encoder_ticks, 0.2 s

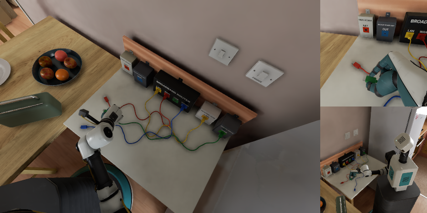R joints -18 21 125 -6 -60 84, 406 -317 59, 48 34 -81, 57 -82 0, 7, tips 15 27 124, 17 54 125, 6 44 66, -10 41 59, -22 41 54. Torso joints 353. Base. Camera 66 -440 787, 38 -17 -91, -27 -96 7
1841,2286,3471,1985,1367,3003,7,15,27,124,17,54,125,6,44,66,-10,41,59,-22,41,54,353,0,0,2048

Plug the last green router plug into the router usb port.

1852,2253,3485,1884,1291,3092,0,16,37,122,19,44,122,6,45,64,-10,42,57,-21,41,52,353,0,0,2048
